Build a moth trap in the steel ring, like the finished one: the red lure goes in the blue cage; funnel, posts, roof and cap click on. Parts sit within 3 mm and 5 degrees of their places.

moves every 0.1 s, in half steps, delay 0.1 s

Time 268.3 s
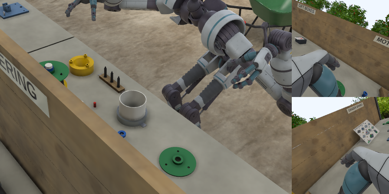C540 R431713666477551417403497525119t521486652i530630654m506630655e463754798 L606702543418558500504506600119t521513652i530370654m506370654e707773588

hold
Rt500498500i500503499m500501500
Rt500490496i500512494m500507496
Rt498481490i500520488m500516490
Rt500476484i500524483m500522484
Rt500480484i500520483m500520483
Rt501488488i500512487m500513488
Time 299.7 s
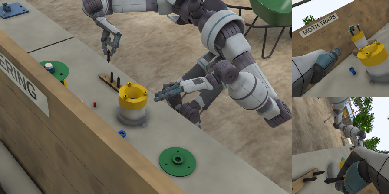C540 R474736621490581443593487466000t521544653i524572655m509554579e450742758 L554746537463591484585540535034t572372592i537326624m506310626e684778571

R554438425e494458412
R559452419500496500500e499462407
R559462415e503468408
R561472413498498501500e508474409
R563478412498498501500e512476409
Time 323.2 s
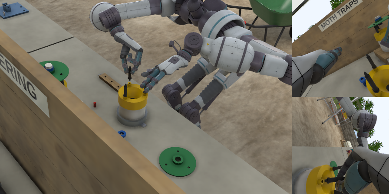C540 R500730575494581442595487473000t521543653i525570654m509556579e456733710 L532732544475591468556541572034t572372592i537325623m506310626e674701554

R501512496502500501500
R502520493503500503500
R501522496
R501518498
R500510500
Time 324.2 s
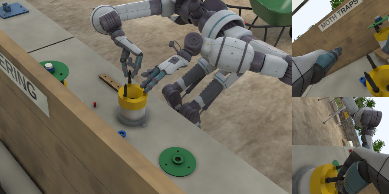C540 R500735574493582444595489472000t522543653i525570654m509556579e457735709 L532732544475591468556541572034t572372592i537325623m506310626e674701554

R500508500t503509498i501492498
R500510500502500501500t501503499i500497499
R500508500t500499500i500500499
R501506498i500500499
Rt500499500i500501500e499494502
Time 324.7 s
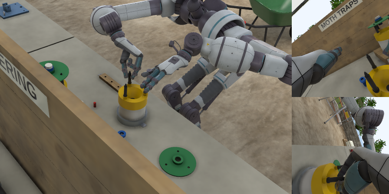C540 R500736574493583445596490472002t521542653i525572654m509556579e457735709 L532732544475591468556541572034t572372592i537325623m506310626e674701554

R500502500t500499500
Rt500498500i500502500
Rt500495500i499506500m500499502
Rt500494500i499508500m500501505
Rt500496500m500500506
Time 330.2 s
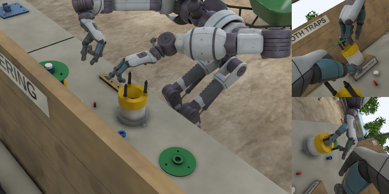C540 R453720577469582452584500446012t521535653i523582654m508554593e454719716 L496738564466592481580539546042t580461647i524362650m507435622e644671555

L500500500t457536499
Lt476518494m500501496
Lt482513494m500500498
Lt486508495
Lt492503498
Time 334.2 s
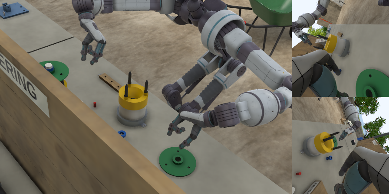C540 R453720577469582452584500446012t521535653i523582654m508554593e454719716 L556766501451583473555505417037t521482653i522403654m508445593e682733556

L539558475495510495500
L522532483497506497500
hold
L501500502
hold
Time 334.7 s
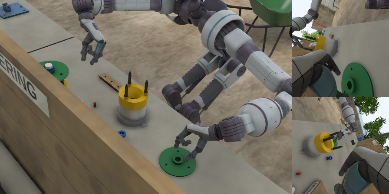C540 R453720577469582452584500446012t521535653i523582654m508554593e454719716 L561773497450583473551502414037t521482653i522403654m508445593e683736557

L500502500
L495512495
L487524491
L487534491
L490536494t500497500i500501500
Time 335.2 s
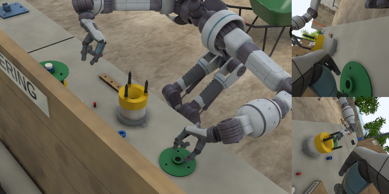C540 R453720577469582452584500446012t521535653i523582654m508554593e454719716 L559778496451583473551502414037t521482653i522403654m508445593e682732556

L495536497t500494500i500504500
L499532498
L502522499t500496500i500505500
Lt501497500i500504500
L498506501500500500500i500504500
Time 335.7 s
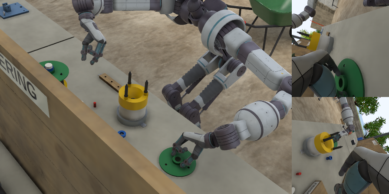C540 R453720577469582452584500446012t521535653i523582654m508554593e454719716 L559783496451583473551502414029t519476653i522407654m509445593e681732555

Lt503496500i501504500
Li500505500
L500502500t502495500
L502498499i501505500
Lt502496500i500502500e502492499
Lt502498500i501504500
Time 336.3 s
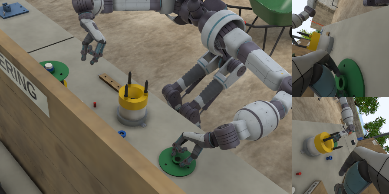C540 R453720577469582452584500446012t521535653i523582654m508554593e454719716 L559783496451583473551502414025t520473653i522410655m509445593e681732555

Lt501491499i501511498m500500497
Lt502484497i502518496m500501496
Lt502481496i502518496m500500496
Lt502485497i502513497m500500496
Lt502491499i501508499m500500496
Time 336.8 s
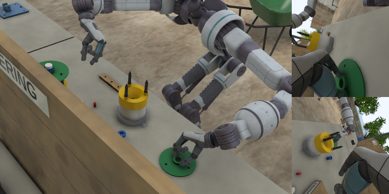C540 R453720577469582452584500446012t521535653i523582654m508554593e454719716 L559783496451583473551502414022t520472653i522413655m509446589e681731555

Lm500500496
Lm500500496
Lm500500496
hold
L500498500m500500497
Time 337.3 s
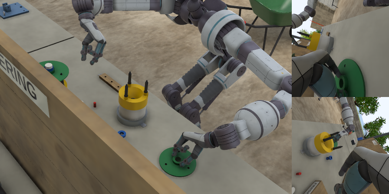C540 R453720577469582452584500446012t521535653i523582654m508554593e454719716 L559783496451583473551502414023t520473653i522413655m509446583e681731555

L500488500
L498472501m500499498
L497448503500498500500
L494428508500494500500
L486408518500492500500t501489498i501510498
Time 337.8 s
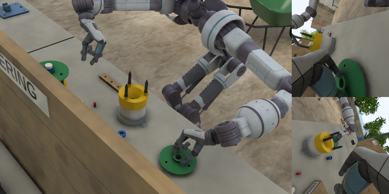C540 R453720577469582452584500446012t521535653i523582654m508554593e454719716 L558776496451583472552502414024t521473653i522413655m509445579e682731556

L479396529500490500500t501487497i502512497
L471394537500490500500t501485497i502514497
L465400545500488500500t501483496i502516496
L459406553500488500500t502481496i502517496
L454414560501486502500t502480496i503518496
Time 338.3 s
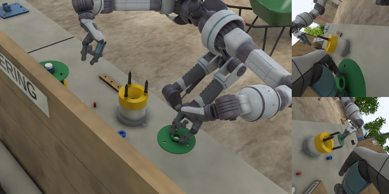C540 R453720577469582452584500446012t521535653i523582654m508554593e454719716 L553752503454583468559501419023t520472653i522413654m509445579e681729555

L448418566501486502500
L445424571501486502500
L442428574501486502500
L440436577501486502500
L439442579501486502500
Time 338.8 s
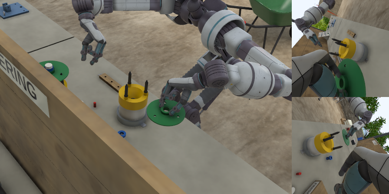C540 R453720577469582452584500446012t521535653i523582654m508554593e454719716 L538730522459583461570501429022t520472653i523414655m509445579e677715553

L438448582501486502500
L436454584501486502500e466426497
L433460587501488502500e460422499
L431470590501488502500
L431478590501490502500
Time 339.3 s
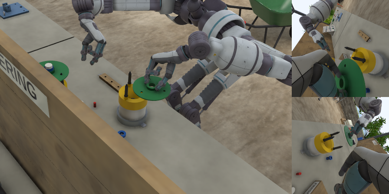C540 R453720577469582452584500446012t521535653i523582654m508554593e454719716 L522718544465583456579501439022t520472653i523414655m509445579e667694553

L434496585501490502500
L440514577501492502500
L457534553
L476544532500498500500
L491534511
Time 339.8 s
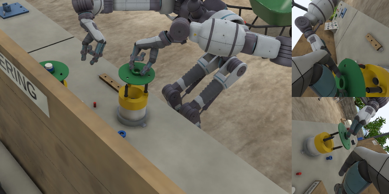C540 R453720577469582452584500446012t521535653i523582654m508554593e454719716 L508719562468583454583501445022t520472653i523414655m509445579e657679555

L498512501501500502500
hold
L502500499
L500502500500498500500
L498510501499486498500
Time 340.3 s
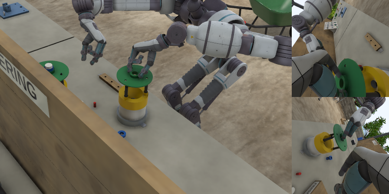C540 R453720577469582452584500446012t521535653i523582654m508554593e454719716 L507723563468583454584502445022t520472653i523414655m509445579e656679554

L498516499498478499500
L498520501498482499500
L500520500t503480495
L502522499
L502522499
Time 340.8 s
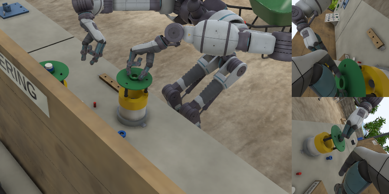C540 R453720577469582452584500446012t521535653i523582654m508554593e454719716 L507727563474582449590501456022t520472653i523414655m509445579e654675556

hold
hold
hold
hold
L499512498t505478495i503520495
L498518499t505476494i503522494
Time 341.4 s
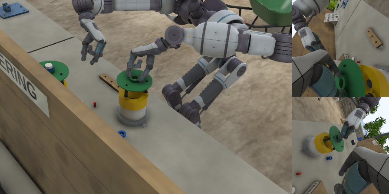C540 R453720577469582452584500446012t521535653i523582654m508554593e454719716 L507729563474582449590501456022t520472653i523413655m509445579e654675555

L497526497
L497534497
L496542495t504476494i503523494
L496546495
L496550493
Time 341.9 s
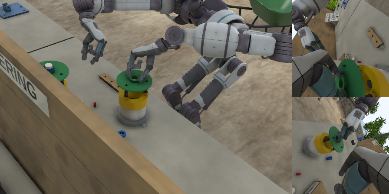C540 R454720578469582452584500446012t521535653i523582654m508554593e454719716 L507730563473581448590502456022t518472653i522414654m509445579e654676555

L496554493
hold
hold
L496540493t505482496i503517496
L498528492t502494499i501506499
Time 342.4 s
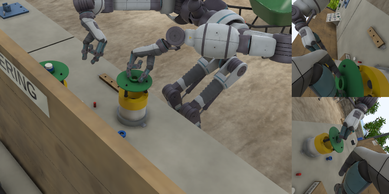C540 R454719578469582451584500446012t521535653i523582654m508554593e454719716 L507730563471581448590504457022t517472653i522414654m509445579e655677555

L498514494t500501500i500499500e491498498
L499502496
L499500498i500499500
Lt499500500i500499500
Lt500503500i500497500
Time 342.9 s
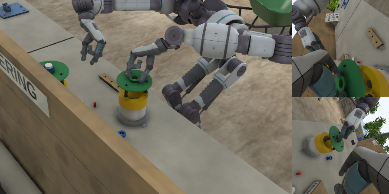C540 R453720577469582452584500446012t521535653i523582654m508554593e454719716 L507730563474582450590502456025t517474653i522412654m509445579e654676555

Lt501507500i499493500m500501504
L499502498t503508500i499489500m500501508
Lt503505500i499489500m500502509
Lt503501500i500492500m500500508
L501498502t503501500i500499500m500499506
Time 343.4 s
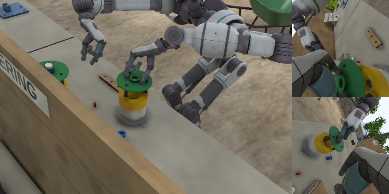C540 R453720577469582452584500446012t521535653i523582654m508554593e454719716 L507730563474582449590501455037t519481653i521400654m509447588e654676555

L504480505i500503501
L508458508t503501501
L522450506500502500500t500500501i500502500m500500501
L542456501500504500500
L569474487500506500500
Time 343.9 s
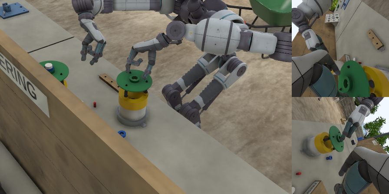C540 R453720577469582452584500446012t521535653i523582654m508554593e454719716 L509723564474582450589501455038t522482654i521402655m509445592e656675556

L593488474500508500500
L602506465502512499500
L601518462502512499500t500500499
L596530459502514499500
L594536457499514498500
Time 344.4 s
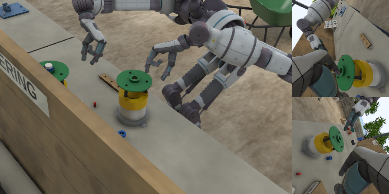C540 R453720577469582452584500446012t521535653i523582654m508554593e454719716 L531721558469582452585502447037t521482654i521402654m509446593e676705554

L590544452499514498500e528672517
L587550447501514498500
L579560441501516498500
L567568436499516498500
L541574432501516498500
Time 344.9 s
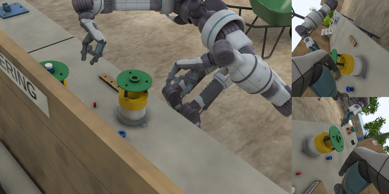C540 R453720577469582452584500446012t521535653i523582654m508554593e454719716 L555734544460582459575503434037t521482653i521402654m509446593e683756561

L514576432501516496500
L478574436499516496500
L447568444499516498500e495454481
L426556456500516500500e491410467
L416544467500516500500e487378462
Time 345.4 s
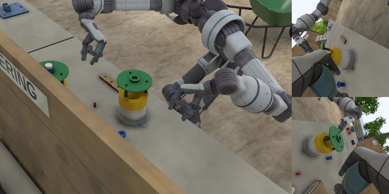C540 R453720577469582452584500446012t521535653i523582654m508554593e454719716 L553751530456583465565503424037t521482653i521402654m509446593e683757561

L423532476498512501500
L437520482498508501500
L451514487499506502500e477346484
L453510488499506502500e466360489
L450514491501508502500
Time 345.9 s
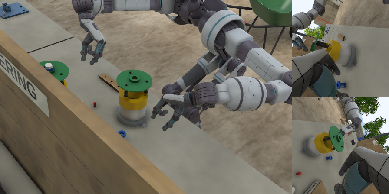C540 R453720577469582452584500446012t521535653i523582654m508554593e454719716 L535759524452583470556503417037t521482653i521402654m509446593e676713553

L440514492500508500500
L433514490498508501500
L429514493499508502500
L419514493501508502500
L409514494501510502500
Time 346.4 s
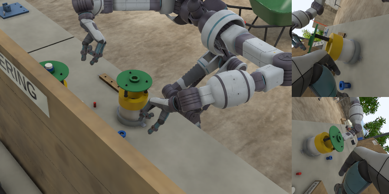C540 R453720577469582452584500446012t521535653i523582654m508554593e454719716 L520762522450583474551503414037t521482653i521402654m509446593e660697550

L410516498500510500500
L425518500500506500500e427508485
L454510500e459520488
L485504498
L500498500499500502500
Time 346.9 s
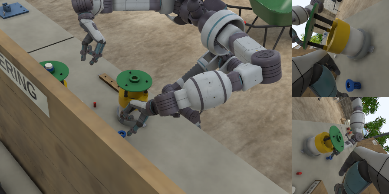C540 R453720577469582452584500446012t521535653i523582654m508554593e454719716 L500766521449583478545504411037t521482653i521402654m509446593e638694545

hold
hold
L493510498
L486522494e488522493
L484532494e487538489
